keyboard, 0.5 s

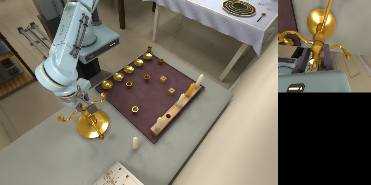R -214 499 277, 0 100 0, -36 0 -93, 41. Camera 684, 2 82 58, 100 -2 0

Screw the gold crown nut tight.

> d18 w3 q57
